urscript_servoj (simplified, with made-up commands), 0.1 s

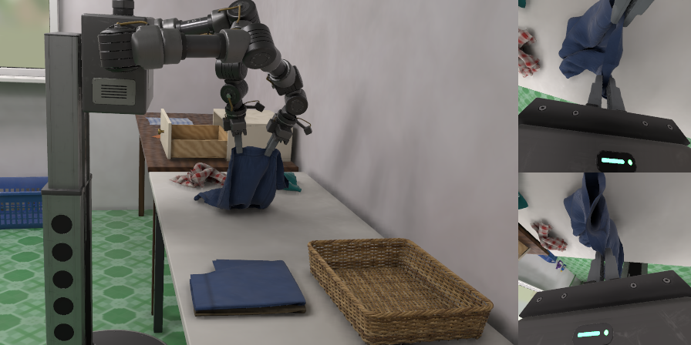R joints 97 -11 -131 61 -34 48 -7, 525 91 244, -34 32 -88, 7 -93 -36, 4. L joints 108 -8 -125 114 -67 3 30, 424 81 253, 14 27 -95, 8 -96 -26, 10. Torso joints 851. Base. Camera 246 -1867 666, 12 96 -24, 99 -11 6
right: servoj([1.6942, -0.1989, -2.2780, 1.0590, -0.5984, 0.8391, -0.1274])
right: rq_move(245)
left: servoj([1.8911, -0.1445, -2.1769, 1.9886, -1.1623, 0.0460, 0.5318])
left: rq_move(232)
set_torso([0.851])
set_base([0.000, 0.000, 0.0000])

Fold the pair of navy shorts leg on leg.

right: servoj([1.6947, -0.1927, -2.2887, 1.0755, -0.6046, 0.8235, -0.1304])
left: servoj([1.8724, -0.1528, -2.1731, 1.9805, -1.1588, 0.0224, 0.5422])
left: rq_move(238)
set_base([0.000, 0.000, -0.0004])
